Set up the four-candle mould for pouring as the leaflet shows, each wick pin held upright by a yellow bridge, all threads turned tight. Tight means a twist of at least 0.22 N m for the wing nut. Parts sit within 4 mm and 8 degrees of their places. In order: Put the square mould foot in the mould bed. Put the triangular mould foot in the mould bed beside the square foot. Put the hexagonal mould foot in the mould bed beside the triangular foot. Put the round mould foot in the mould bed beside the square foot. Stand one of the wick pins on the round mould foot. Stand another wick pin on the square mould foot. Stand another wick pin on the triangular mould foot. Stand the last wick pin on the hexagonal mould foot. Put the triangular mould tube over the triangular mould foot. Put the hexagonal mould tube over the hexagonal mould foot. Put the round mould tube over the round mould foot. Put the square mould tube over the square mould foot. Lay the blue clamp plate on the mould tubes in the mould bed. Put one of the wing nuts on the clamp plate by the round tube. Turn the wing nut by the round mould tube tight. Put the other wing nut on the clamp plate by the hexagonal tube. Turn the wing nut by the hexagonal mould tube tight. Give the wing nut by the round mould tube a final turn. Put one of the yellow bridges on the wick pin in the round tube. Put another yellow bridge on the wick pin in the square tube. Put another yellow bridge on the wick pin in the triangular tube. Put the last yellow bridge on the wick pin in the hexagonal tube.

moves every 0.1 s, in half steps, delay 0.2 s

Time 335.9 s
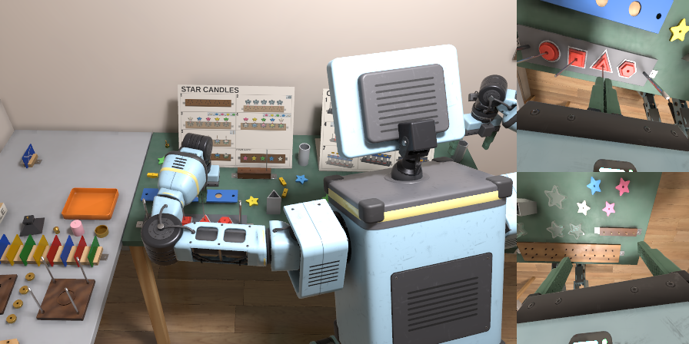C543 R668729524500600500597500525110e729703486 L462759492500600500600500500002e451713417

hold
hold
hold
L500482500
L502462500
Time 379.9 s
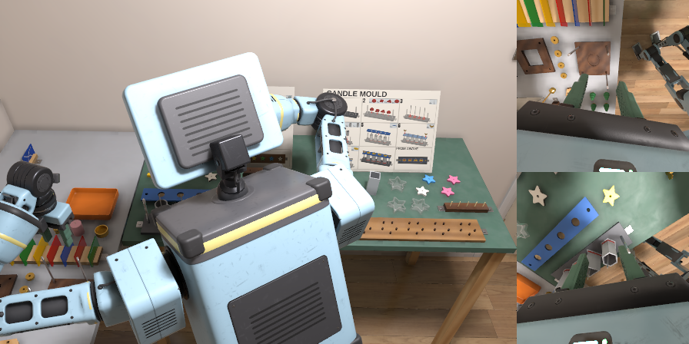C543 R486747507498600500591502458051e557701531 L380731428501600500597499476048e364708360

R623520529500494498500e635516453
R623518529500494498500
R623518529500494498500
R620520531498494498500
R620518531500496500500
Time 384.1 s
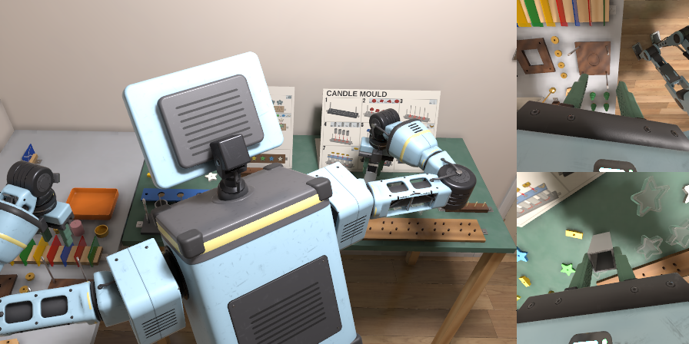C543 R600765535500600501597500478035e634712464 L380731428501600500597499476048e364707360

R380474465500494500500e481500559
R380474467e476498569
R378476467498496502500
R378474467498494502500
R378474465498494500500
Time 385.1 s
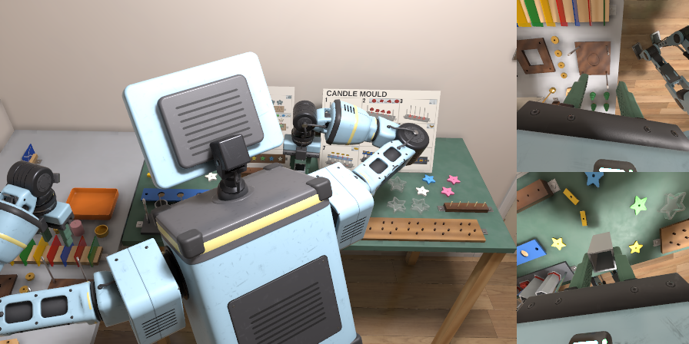C543 R538750518500600500599500487035e613709505 L380731428501600499597499476048e364707360

R380476467500494500500
R378474467500494502500
R378474467
R378474467500496502500e362472528
R380474467500494500500e367468513
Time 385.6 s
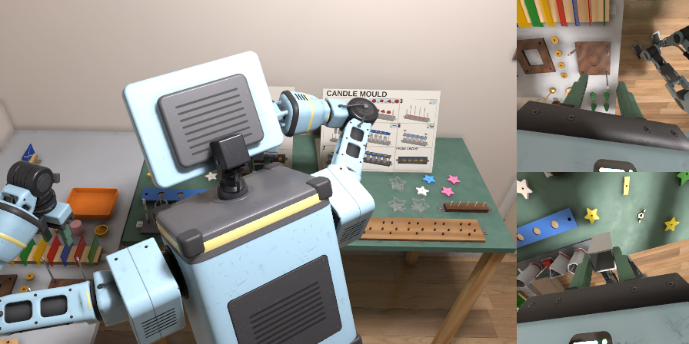C543 R505743508500600500600500492035e579702526 L380731428501600499597499476048e364707360

R380474467500494502500e372472501
R378474467500494502500e370474489
R378474467500494502500e377474479
R382474469500494502500
R389480472
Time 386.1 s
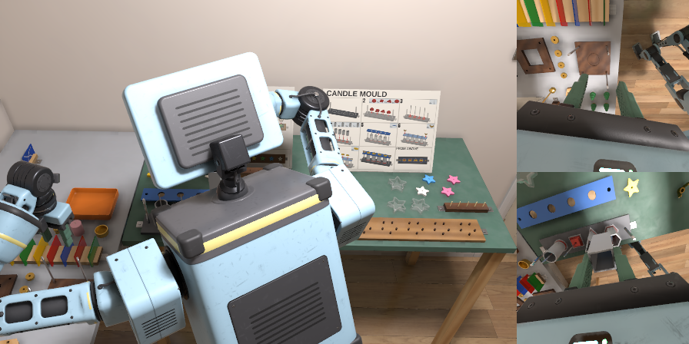C543 R472736499500600499600500496035e542695529 L380731428501600499597499476048e364707360

R415498479500496502500
R441518487
R470542494
R492558500
R500572502
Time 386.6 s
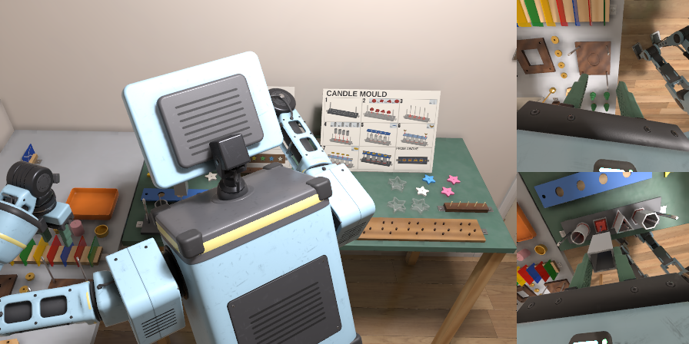C543 R446735492499600499600501500035e517692521 L380731427501600499597499476048e364707360

R500580504
R498590502
R500594502e498542504
R500578502
R500552500
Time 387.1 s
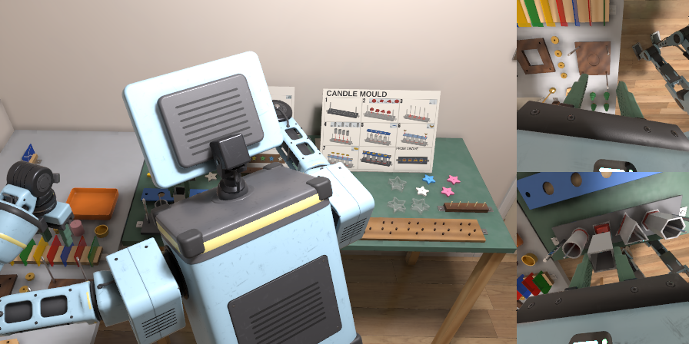C543 R445757492499600499600501500035e517703523 L380731428501600500597499476048e364707359

R500526498
R500508500
hold
R500500500
hold
R500504500
R500506500
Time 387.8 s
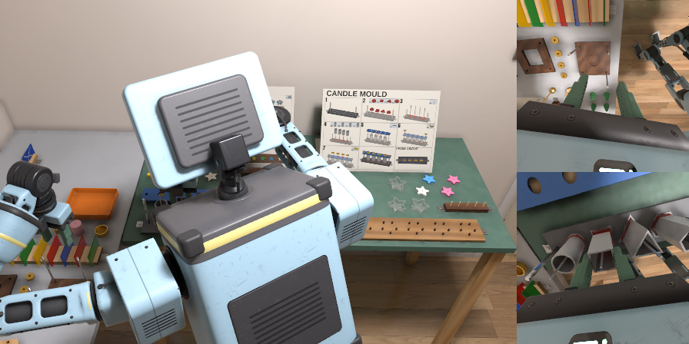C543 R445766492499600499600501500035e517709523 L380731428501600500597499476048e364707360

R500508502
R500508502
R500510500
R500510500
R500508500
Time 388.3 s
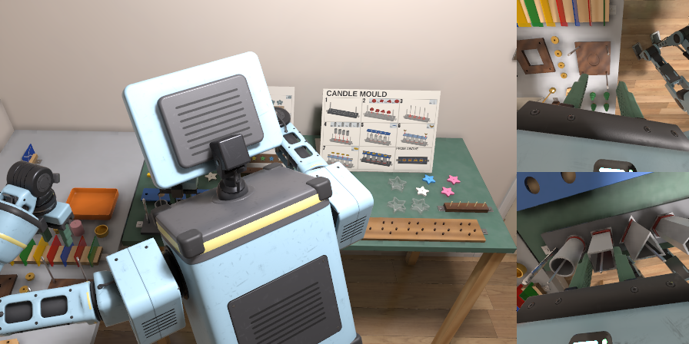C543 R445768492499600499600501500035e517710523 L380731428501600499597499476048e364707360

R500508500
hold
R500500500
hold
hold
hold
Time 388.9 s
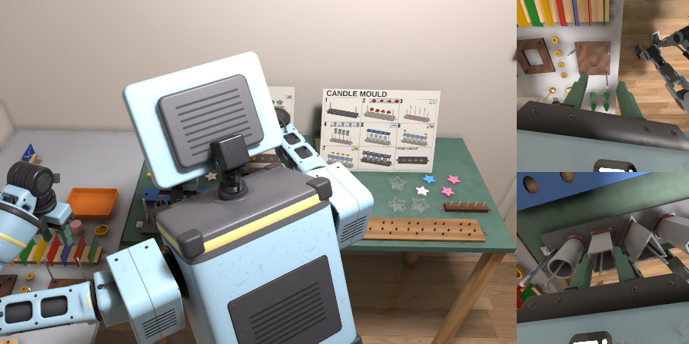C543 R445769492499600499600501500035e517711523 L380731428501600499597499476048e364707360

hold
hold
R500500500500500500510
R500500500500500500509
hold
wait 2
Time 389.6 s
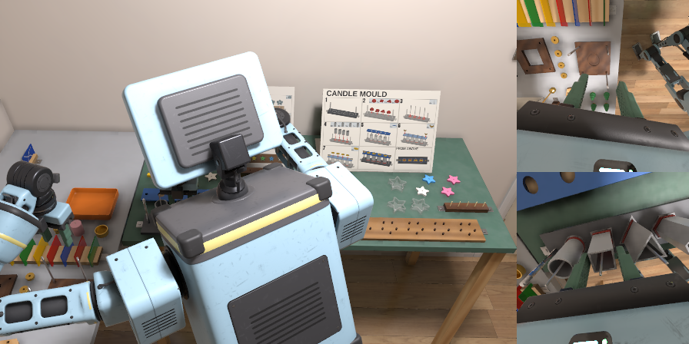C543 R445769492499600499600501500044e517711523 L380731428501600500597499476048e364707360

R500482500
R500458500 L500500500500500500523
R502442500 L507498510500504500500
R504440500 L519494527500510500500
R518432505 L535502550500520500500
R535420512 L550514571500530500500
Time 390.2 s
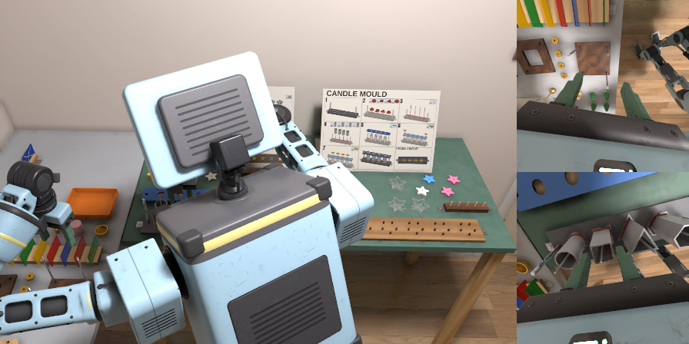C543 R445763492499600499600501500044e517707523 L380731428501600500597499476064e364707361

R561426521 L559524583500534500500
R581446527500500498500 L561526588500534500500e494494602
R594466531 L561524588502534500500e503482596
R600478532 L561524586502536500500e509480595
R602484532 L561524586502536500500e515484595
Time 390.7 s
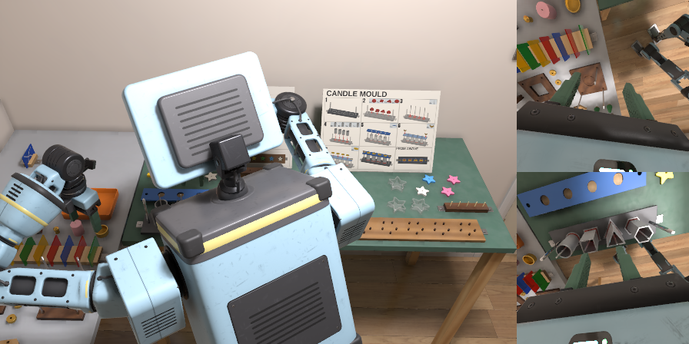C543 R457744496499600500600501500044e529698527 L393734447501600499587499451071e361707384

R602486534 L561524588502536500500e521492597
R602486534 L561524586500536500500e527502598
R602486534 L561526586500536500500e535506598
R602484534 L563524588502534500500
R602486532500500498500 L561526588502534500500
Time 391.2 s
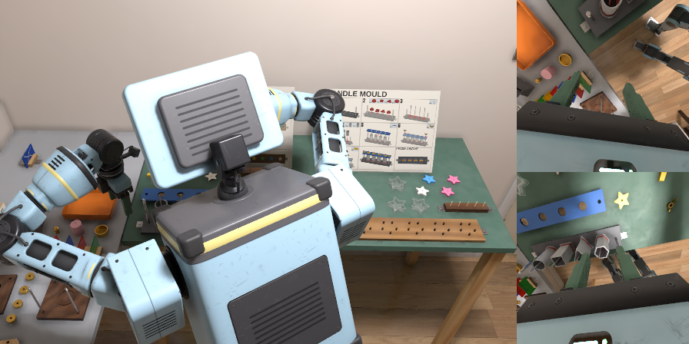C543 R485739505499600500600501500044e557698530 L410741470500600499566499425071e365704411

R602486532e604504468 L561526586502534500500
R600484534 L561526586502536500500
R600484534 L559524585502536500500
R600486534 L559524587500534500500e568504572
R600486532 L559526587500534500500e574504568
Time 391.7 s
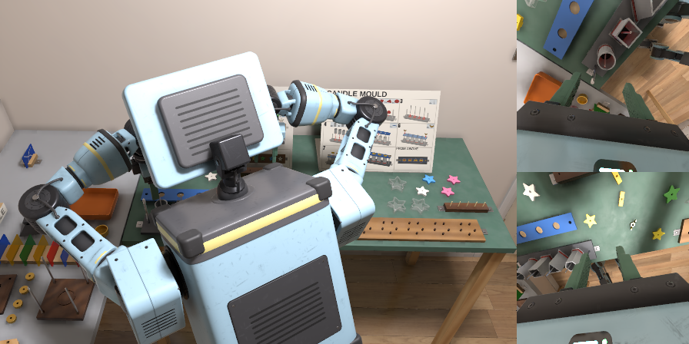C543 R512734514499600500600501500044e587700523 L426748494500600500538500408071e379707435

R598486532 L559526587502536500500e579506564
R581488527 L554542575502532500500e573516552
R559492519 L544562565502526500500
R531494512 L528580544502516500500
L511598521502508500500
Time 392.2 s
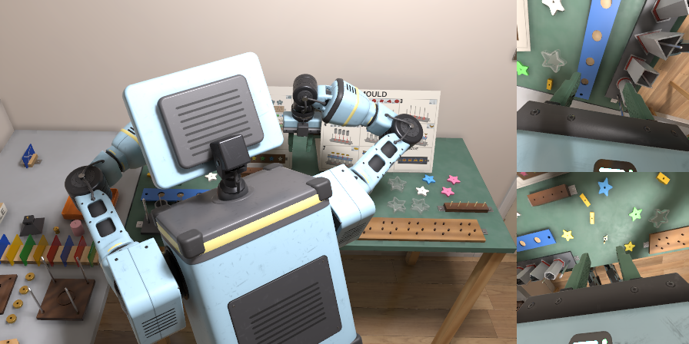C543 R538731523500600500600500500044e609704509 L442756516500600499507499400071e399709454

L500584506
L498562500
L498534500
hold
hold
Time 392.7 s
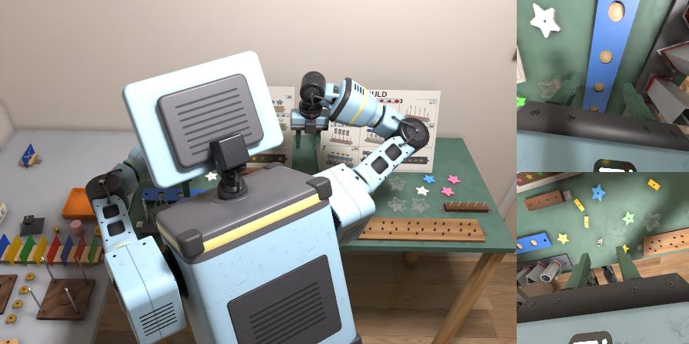C543 R542730524500600500600500500044e611705506 L446777522499600500499500400071e406720457

L500500500
hold
L500516502498498498500
L500536502
L500546502
L500542500
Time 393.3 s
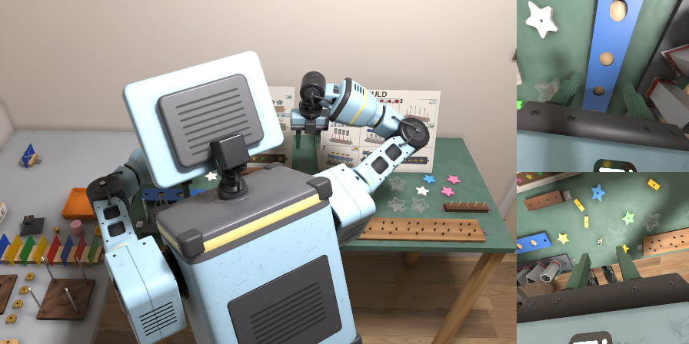C543 R542730524500600500600500500044e611704506 L446779523500600500500500400071e406722457

L500528500
hold
hold
L500500500500500500460
L500500500500500500460
